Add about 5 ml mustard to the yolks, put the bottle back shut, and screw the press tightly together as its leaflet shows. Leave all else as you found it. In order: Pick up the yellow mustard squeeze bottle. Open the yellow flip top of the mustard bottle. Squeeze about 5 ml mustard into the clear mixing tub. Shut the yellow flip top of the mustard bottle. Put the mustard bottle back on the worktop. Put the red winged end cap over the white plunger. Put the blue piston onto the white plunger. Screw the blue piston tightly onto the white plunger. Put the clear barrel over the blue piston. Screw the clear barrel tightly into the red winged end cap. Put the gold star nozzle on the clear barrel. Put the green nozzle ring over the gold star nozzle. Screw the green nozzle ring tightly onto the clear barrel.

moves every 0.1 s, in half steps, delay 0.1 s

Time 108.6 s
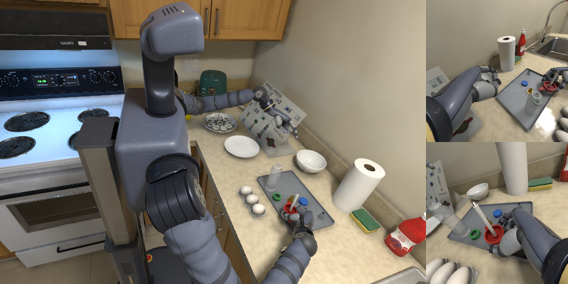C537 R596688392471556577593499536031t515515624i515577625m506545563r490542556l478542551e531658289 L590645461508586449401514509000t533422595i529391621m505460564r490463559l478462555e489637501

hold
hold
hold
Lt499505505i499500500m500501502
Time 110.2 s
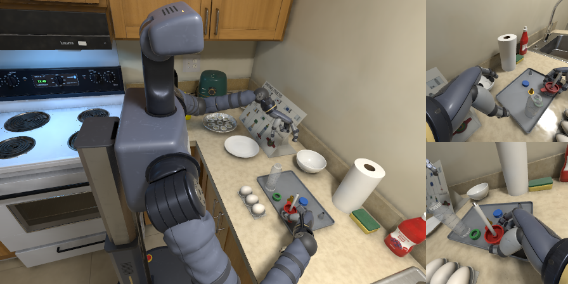C537 R596688392471556577593499536031t515515624i515577625m506545563r490542556l478542551e531658289 L594647455510589456401511501076t515497625i523406625m506406625r490460566l479461560e494638499

L550518404527468508500t500489500i500512500m500512500
L552528402529466508500t500495500i500511500m500511500
L547542410527468510500t500496500i500504500m500505500
R500500500 L542558419523472511500t500497500i500504500m500503500
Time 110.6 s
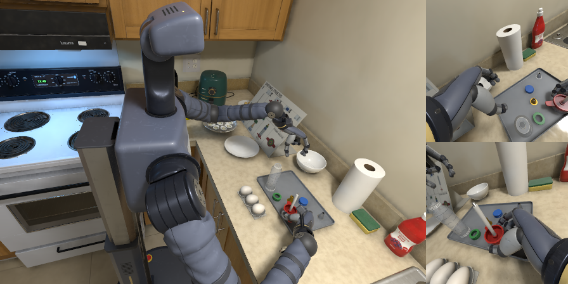C537 R596688392471556577593499536031t515515624i515577625m506545563r490542556l478542551e531658289 L605653435511597477402506479055t515489625i524418626m506419625r490460566l479461560e514640484

L537572427521476511500t500496500i500501500r500500499l500500499
L536578430519478511500t500499500i500503500r500499500
L536580432517478510500t500496500i500503500m500503500
L536582434517478510500t500500499i500501500m501500500r500500501
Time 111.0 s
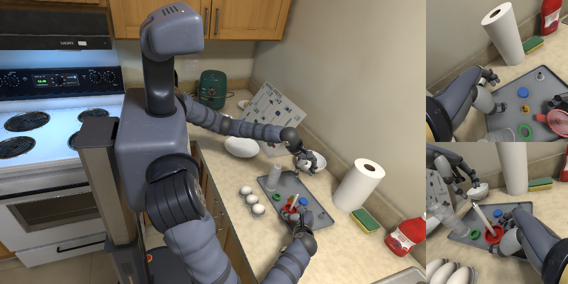C537 R596688392471556577593499536031t515515624i515577625m506545563r490542556l478542551e531658289 L613670420505600492407502463050t515486625i523420626m506421625r490460566l479461559e526643464

L528576445515482510500t500500499m500499500
L517562466509490507500t500501500
L508542487504496503500
L500520498
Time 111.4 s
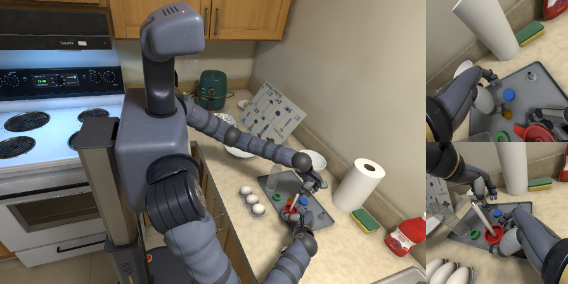C537 R596688392471556577593499536031t515515624i515577625m506545563r490542556l478542551e531658289 L617683412500600500411500455050t515486624i524420626m506420625r490460566l479461559e531644451

hold
hold
hold
L502512498500498500500
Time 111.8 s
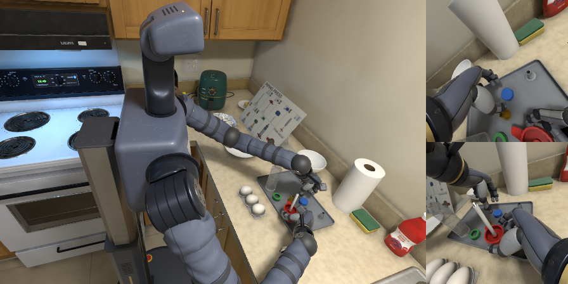C537 R596688392471556577593499536031t515515624i515577625m506545563r490542556l478542551e531658289 L617684412500600500411500455050t515486624i524420626m506420625r490460566l479461559e530644451

L504524501
L502532500e501502496
L502536498
L502530500
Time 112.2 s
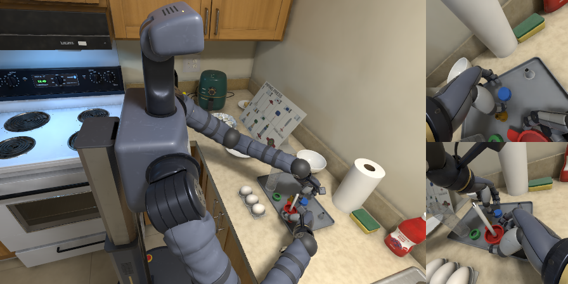C537 R596688392471556577593499536031t515515624i515577625m506545563r490542556l478542551e531658289 L618690412500600500411500454050t515486624i524420626m506420625r490460566l479461559e530645449

L500524500
L500518500
L500516500t500496500i500504500m500504500
Lt500488500i500512500m500512500
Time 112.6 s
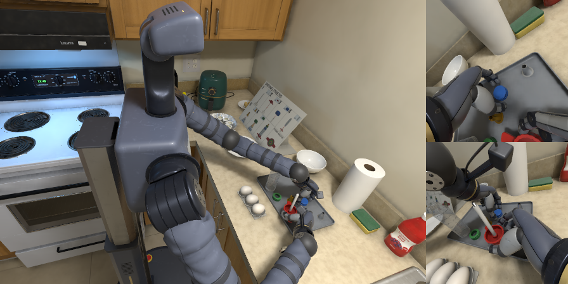C537 R596688392471556577593499536031t515515624i515577625m506545563r490542556l478542551e531658289 L618695412500600500411500454049t515485624i524421626m506420625r490460566l479461559e529646448

Lt500488500i500512500m500512500
L500500500t500497500i500502500m500501500r500500499
Lt501491498i500503499m500503498r500500498l500500499
Lt501483496i499506498m500506497r500500497l500500497
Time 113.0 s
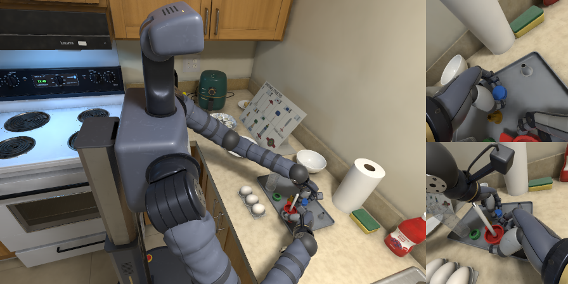C537 R596688392471556577593499536031t515515624i515577625m506545563r490542556l478542551e531658289 L618695412500600500411500454035t515478625i524428626m506427625r490460566l479461559e529646448

Lt501480495i499510498m500510497r500500497l501500497
Lt501482495r500500497
Lt501481495i499511497m500511497r500500497l501499498
Lr500500497l500499498
